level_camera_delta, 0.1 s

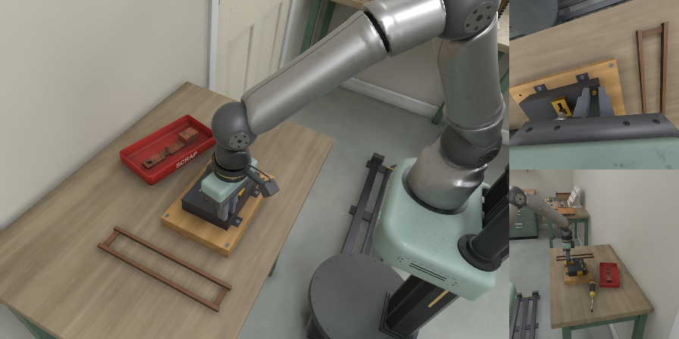R 13 585 444, 0 100 0, -58 0 -81, 14. Camera 665, 9 72 69, 99 -12 0

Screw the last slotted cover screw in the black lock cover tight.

R500500500500447500500
